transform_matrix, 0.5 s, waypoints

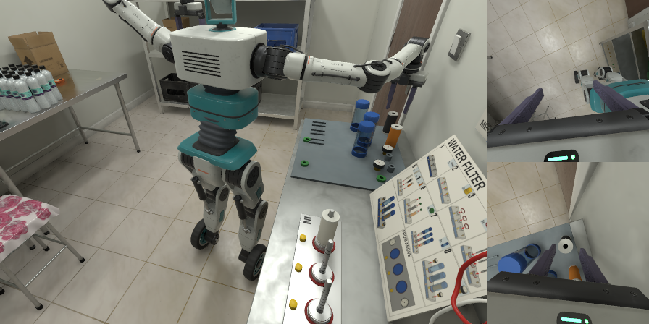R 482 -618 140, 9 -2 -100, -17 -99 0, 60. L 223 298 377, 0 0 -100, 0 -100 0, 128. Base. Camera -753 -627 633, 67 45 -59, 54 -84 -3
right matrix: 0.982 -0.169 0.089 0.482 -0.168 -0.986 -0.016 -0.618 0.091 0.001 -0.996 0.140; gripper: 0.060
left matrix: 1.000 0.001 0.001 0.223 0.001 -1.000 -0.001 0.298 0.001 0.001 -1.000 0.377; gripper: 0.128
base: 0.000 0.000 0.000

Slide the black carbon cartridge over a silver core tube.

right matrix: 0.981 -0.169 0.090 0.489 -0.168 -0.986 -0.018 -0.614 0.092 0.002 -0.996 0.101
left matrix: 1.000 0.000 0.001 0.222 0.000 -1.000 -0.001 0.299 0.001 0.001 -1.000 0.377
